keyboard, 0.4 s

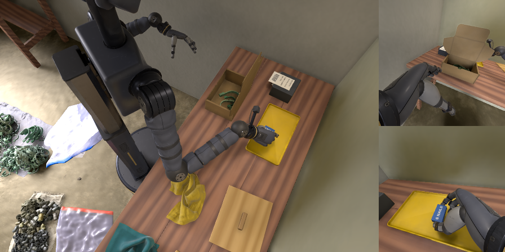R 350 1057 515, 37 75 54, 83 -1 -56, 30, tips 15 15 124, 15 75 125, 7 44 64, -10 41 57, -22 41 52. L -56 967 929, 21 66 -72, -98 14 -15, 96, tips 15 12 123, 21 -106 124, 4 -106 125, -13 -107 122, -28 -105 102. Base. Camera 1915, -2 89 46, 100 3 0

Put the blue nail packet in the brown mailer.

R> a17 r24 s17 x15 ring -1 1 -1
